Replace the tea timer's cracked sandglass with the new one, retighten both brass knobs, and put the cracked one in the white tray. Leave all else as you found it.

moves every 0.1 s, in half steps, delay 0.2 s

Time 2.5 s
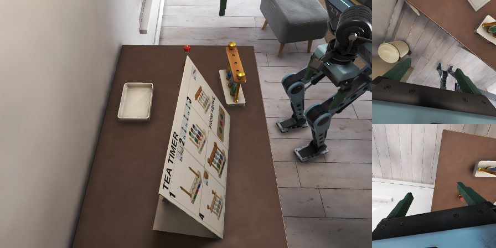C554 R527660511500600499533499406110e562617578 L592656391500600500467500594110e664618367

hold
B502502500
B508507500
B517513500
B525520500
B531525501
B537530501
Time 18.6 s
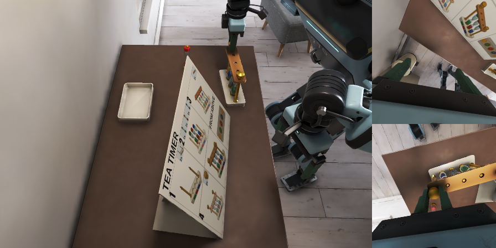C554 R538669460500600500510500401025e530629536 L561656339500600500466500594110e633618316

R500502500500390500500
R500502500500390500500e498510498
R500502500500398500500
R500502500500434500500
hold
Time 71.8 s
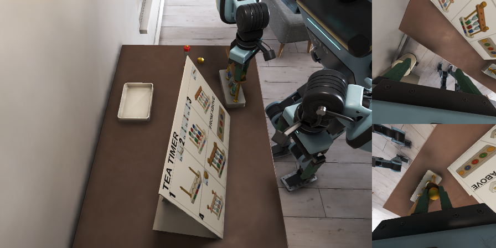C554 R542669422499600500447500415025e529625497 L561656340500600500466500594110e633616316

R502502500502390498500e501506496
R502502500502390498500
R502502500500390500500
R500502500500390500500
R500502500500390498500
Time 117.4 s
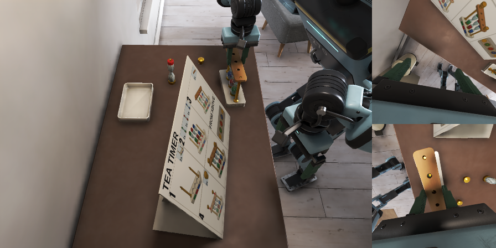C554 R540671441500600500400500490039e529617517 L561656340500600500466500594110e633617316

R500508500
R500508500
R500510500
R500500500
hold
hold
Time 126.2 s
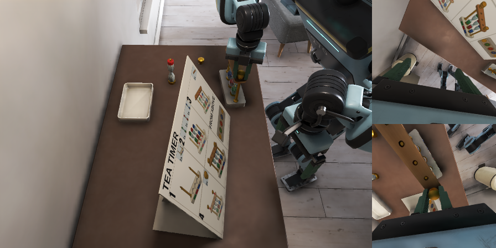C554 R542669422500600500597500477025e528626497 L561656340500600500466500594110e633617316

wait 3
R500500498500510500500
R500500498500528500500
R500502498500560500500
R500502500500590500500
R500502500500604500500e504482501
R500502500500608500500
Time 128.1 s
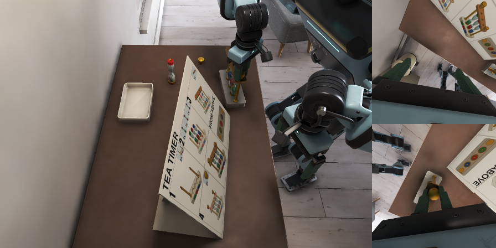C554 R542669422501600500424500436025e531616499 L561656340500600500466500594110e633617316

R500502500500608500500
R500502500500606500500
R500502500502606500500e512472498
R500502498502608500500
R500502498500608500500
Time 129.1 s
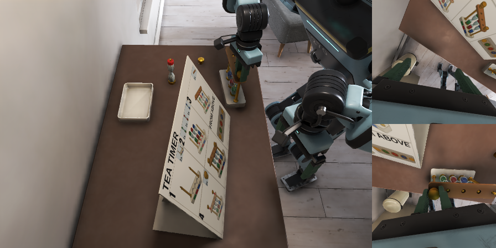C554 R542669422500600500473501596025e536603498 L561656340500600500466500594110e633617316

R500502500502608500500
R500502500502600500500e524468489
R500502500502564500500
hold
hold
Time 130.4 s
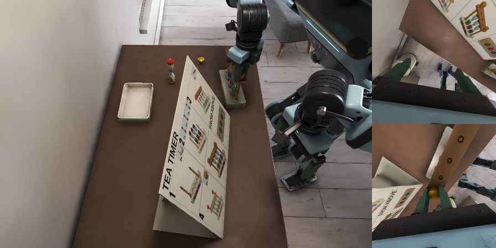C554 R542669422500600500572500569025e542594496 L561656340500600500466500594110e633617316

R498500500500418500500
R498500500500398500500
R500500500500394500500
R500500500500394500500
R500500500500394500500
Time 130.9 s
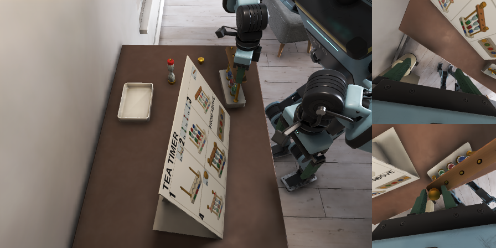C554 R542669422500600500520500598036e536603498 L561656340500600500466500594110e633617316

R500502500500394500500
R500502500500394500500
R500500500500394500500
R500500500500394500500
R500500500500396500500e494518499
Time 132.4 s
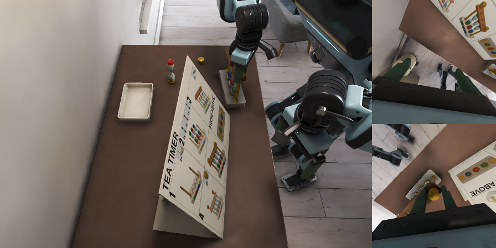C554 R542669422500600500453500412036e529620498 L561656340500600500466500594110e633617316

R500500500500394500500e499510494
R500500500500394500500
R500500500500394500500
R500500500500394500500
R500500500500402500500
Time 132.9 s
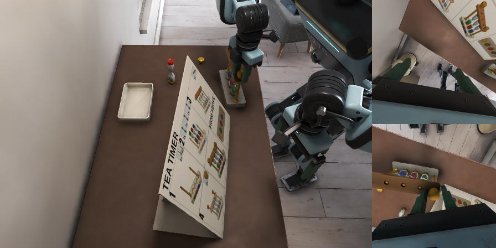C554 R542669422500600500556500417036e529624497 L561656339500600500466500594110e633617316

R500498500500438500500
R500494500500478500480
hold
R500498500502508500500
R500500500500546500500e500490500
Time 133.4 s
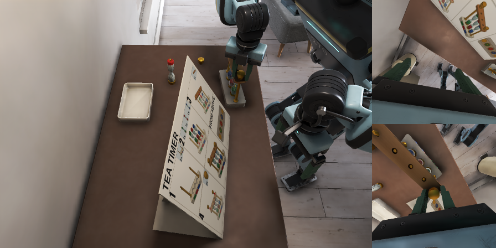C554 R542669422500600500592500460026e528627497 L561656340500600500466500594110e633617316

R500500500500586500500
R500500500500606500500
R500500500500610500500e503480504
R500500500500610500500
R500500500500610500500
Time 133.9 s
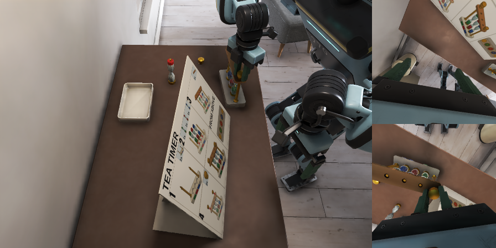C554 R542669422500600500551500414025e529625497 L561656340500600500466500594110e633617316

R500500500500610500500
R500500500500610500500e506476503
R500500500500610500500
R500500500500610500500
R500500500500610500500
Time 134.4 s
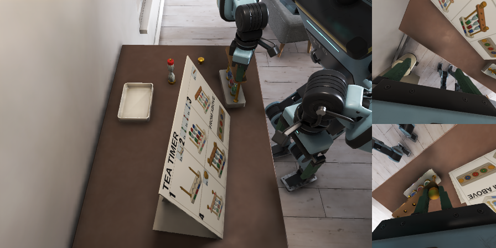C554 R542669422501600500453500412025e530620498 L561656340500600500466500594110e633617316

R500500498500610502500
R500500498500610502500e508476499
R500500498500610500500
R500500500500610500500
R498500500500610500500e510472499
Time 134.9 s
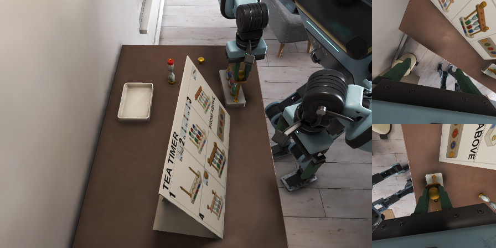C554 R542669422500600499400500493025e531615499 L561656340500600500466500594110e633617316

R498500500500610500500
R498500500502610502500
R498500500502610500500
R498500500500610500500e515470496
R500500500500610502500
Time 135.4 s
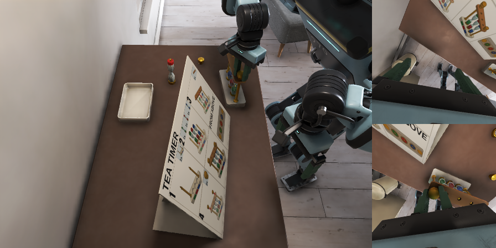C554 R542669422500600500442500581025e533608499 L561656340500600500466500594110e633617316

R500500500502610502500
R500500500500610500500
R500500500500610500500
R500500500502610500500e521468491
R500500500502602500500
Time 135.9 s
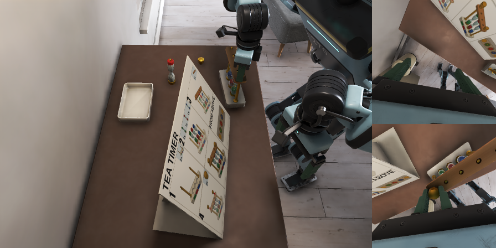C554 R542669422500600500539500592025e537601498 L561656340500600500466500594110e633617316

R500500500500566500500
hold
hold
hold
R500500500500500500511
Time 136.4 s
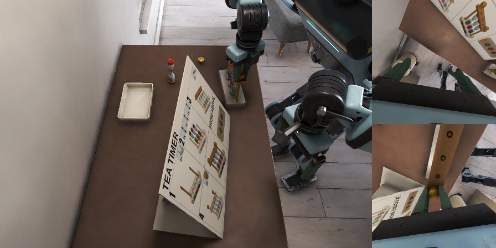C554 R542669422500600500584500554025e541595497 L561656339500600500466500594110e633617316

R500500500500492500500
R500500500500454500500e481528506
R500500500500414500500
R498500502500394500500
R500500500500390500500
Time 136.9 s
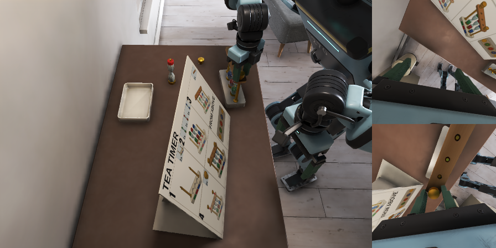C554 R542669422500600500570500572036e540598497 L561656339500600500466500594110e633617316

R500500500500390500500
R500500500500390500500
R500500500500390500500
R500502500500390500500
R500502500500390500500
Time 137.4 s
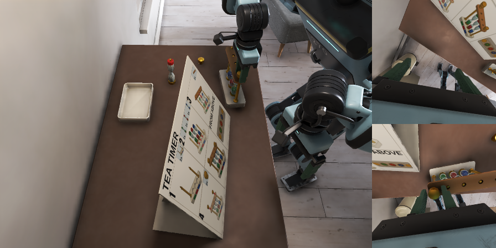C554 R542669422500600500476500597036e534607499 L561656340500600500466500594110e633617316

R500500500500390500500e492520499
R500500500500390500500
R500500500500390500500
R500500500500390500500
R500500500500390500500e496512497
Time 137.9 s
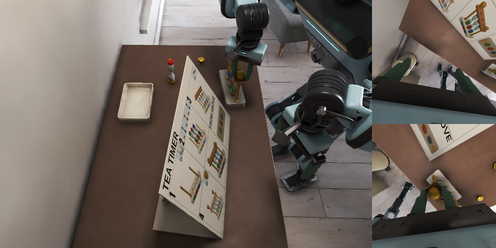C554 R542669422500600499405500530036e531614499 L561656340500600500466500594110e633617316

R500500500500390500500e498506498
R500500500500390500500
R500502500500390498500
R500500500500390498500e497516496
R500500500500390500500
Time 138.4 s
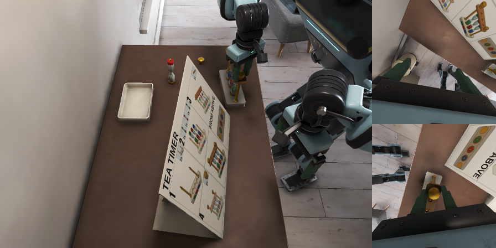C554 R542669422500600499425500434036e530618499 L561656340500600500466500594110e633617316

R502500500500390500500
R502500500500388500500
R500500500500388500500e499510494
R498500500500390500500
R500500500500390500500
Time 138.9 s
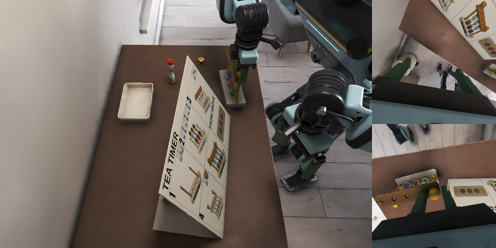C554 R542669422501600500517500401036e529623498 L561656340500600500466500594110e633617316

R500500500500390500500
R500500500500398500500
R500502500500436500500
R500500500500476500480
hold
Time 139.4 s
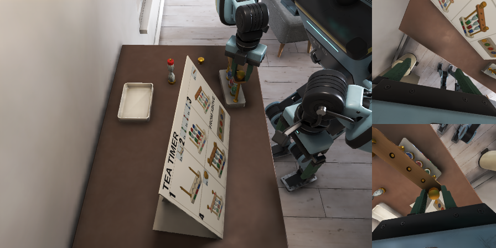C554 R542669422500600500590500457036e528627497 L561656340500600500466500594110e633617316

R500500500500508500500
R500500500500546500500e500486500
R500500500500586500500
R500500500500606500500
R500500500500610500500
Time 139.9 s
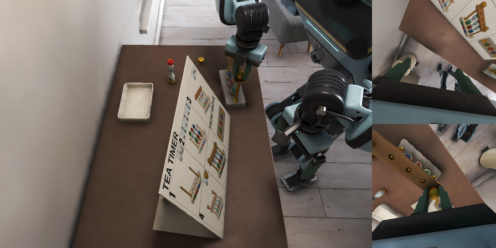C554 R542669422500600500581500442025e528627497 L561656340500600500466500594110e633617316

R500500500500610500500e504480503
R500500500500610500500
R500500500500610500500
R500500500500610500500
R500500500500610500500e506476501
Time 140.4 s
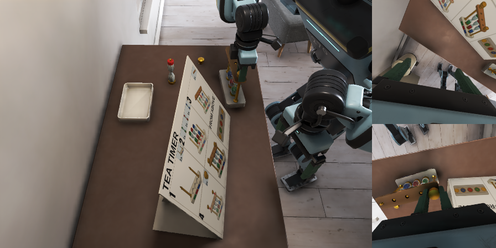C554 R542669422501600500494500400025e529622498 L561656340500600500466500594110e633617316

R500500500502610500500
R500500500502610500500
R500500500500610500500
R500500500500610500500
R500500500500610500500e508476501
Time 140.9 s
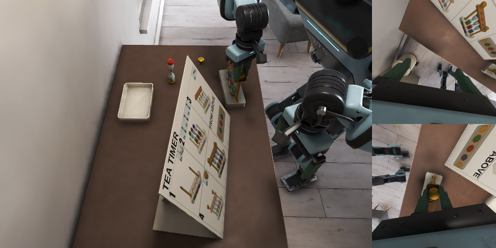C554 R542669422500600499412500453025e530618498 L561656340500600500466500594110e633617316

R500500500500610500500
R500500500500610500500
R500500500500610500500
R500500500500610500500e512470498
R500500500502610500500
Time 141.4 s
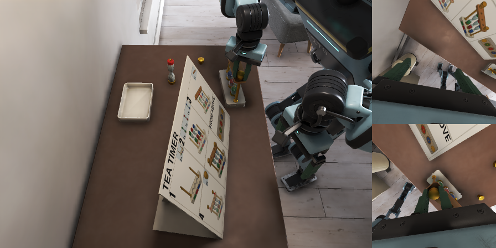C554 R542669422500600499414500551025e532612499 L561656340500600500466500594110e633617316

R500500500502610500500
R500500500500610500500
R500500500502610502500
R500500500502610500500e519466494
R500500500500610500500
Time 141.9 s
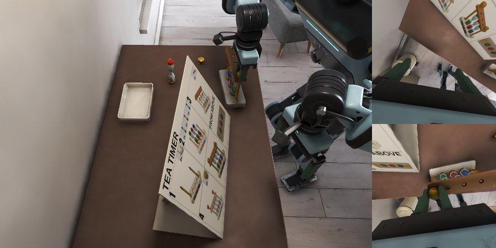C554 R542669422500600500488500599025e535605499 L561656340500600500466500594110e633617316

R500500500500610500500
R500500500500602500500
R500500500500564500500
R500500500502524500500
hold
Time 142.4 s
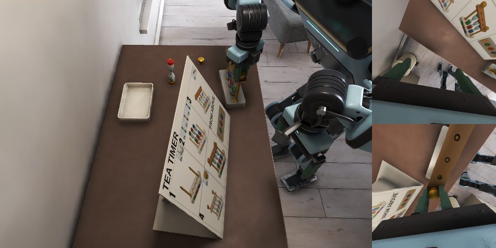C554 R542669422500600500577500564025e540597497 L561656340500600500466500594110e633617316

hold
R500500500500500500511
R500500500500492500500
R500500500500454500500e485522504
R500500500500414500500e473544506
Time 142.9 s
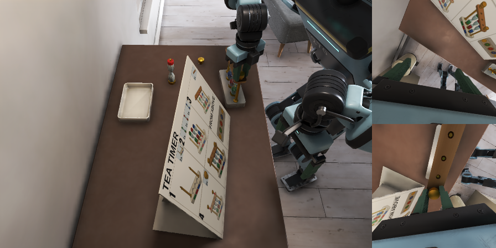C554 R542669422500600500583500556034e540597497 L561656340500600500466500594110e633617316

R500502500500394500500
R500500500500390500500
R500500500500390500500
R500500500500390500500
R500500500500390500500
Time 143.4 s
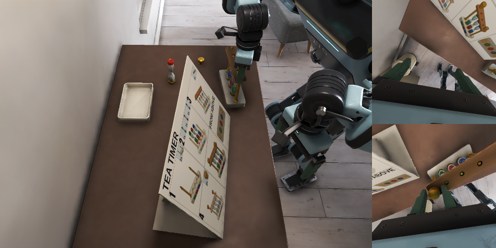C554 R542669422500600500515500599036e535605498 L561656340500600500466500594110e633617316

R500500500500390500500e492520501
R500500500500390500500
R500500500500390500500
R500500500500390500500
R500502500500390500500
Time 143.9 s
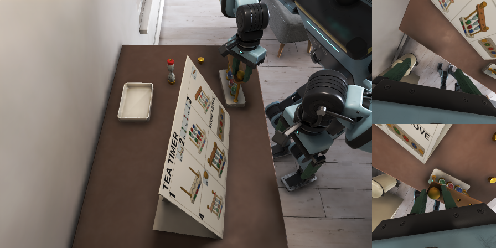C554 R542669422500600499423500564036e532612499 L561656339500600500466500594110e633617316

R500502500500390500500e494518499
R500500500500390500500e498506500
R500500500500390500500
R500500500500390500500e496514497
R500500500500390498500
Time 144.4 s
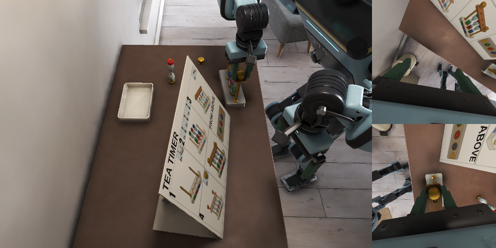C554 R542669422500600499405500468036e530617499 L561656340500600500466500594110e633617316

R500500500502390500500
R500500500500390500500
R502500500500390500500e499510496
R500500500500390500500
R500500500500390500500
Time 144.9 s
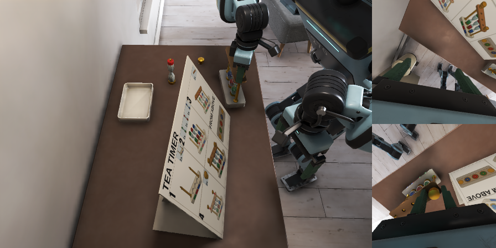C554 R542669422500600500477500403036e529622498 L561656339500600500466500594110e633617316

R500500500500390498500
R500502500500390500500
R500500500500390500500e499508496
R500500500500398500500
R500500500500434500500
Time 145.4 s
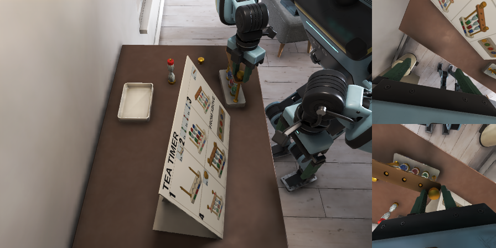C554 R542669422500600500571500430036e528626497 L561656340500600500466500594110e633618316

R500500500500476500480
hold
R500500500502508500500
R500500500502546500500
R500500500500586500500
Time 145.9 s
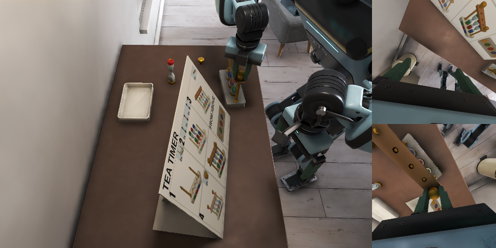C554 R542669422500600500593500462025e528628497 L561656340500600500466500594110e633618316

R500500500500606502500
R500500500500610502500e503478506
R500500500500610500500
R500500500500610500500
R500500500500610500500
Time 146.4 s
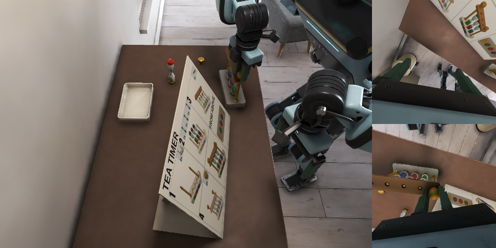C554 R542669422500600500534500406025e529625497 L561656340500600500466500594110e633617316

R500500500500610500500
R500500500500610500500e506476503
R500500500502610500500
R500500500502610500500
R500500500500610500500
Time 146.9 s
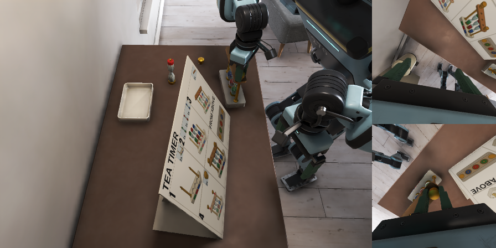C554 R542669422501600499438500421025e529620498 L561656340500600500466500594110e633617316

R500500500500610500500
R500500500500610500500e508474501
R500500500500610500500
R500500500502610500500
R500500500502610500500
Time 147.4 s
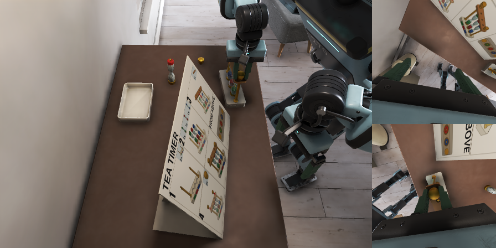C554 R542669422500600499400500501025e531615499 L561656340500600500466500594110e633617316

R500500500500610502500
R500500500500610502500e512472500
R500500500500610500500
R500500500502610500500
R500500500502610500500e515470496
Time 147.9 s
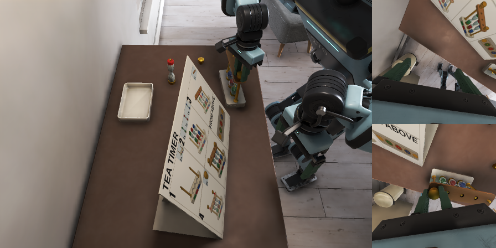C554 R542669422500600499449500586025e533609499 L561656340500600500466500594110e633617316

R500500500500610500500
R500500500502610500500
R500500500502610500500
R500500500500602500500e519468494
R500500500500566500500
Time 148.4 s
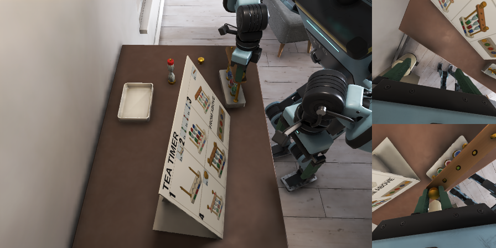C554 R542669422500600500555500584025e537602498 L561656340500600500466500594110e633617316

hold
hold
hold
R500500500500500500511
R500500500500494500500
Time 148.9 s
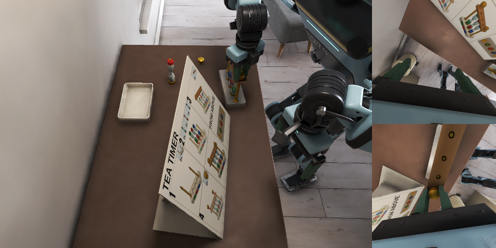C554 R542669422500600500583500556025e540597497 L561656340500600500466500594110e633617316

R500500500500456500500
R500500500500416500500e475542507
R500500500500398500500
R498502502500396500500
R500500500500396500500
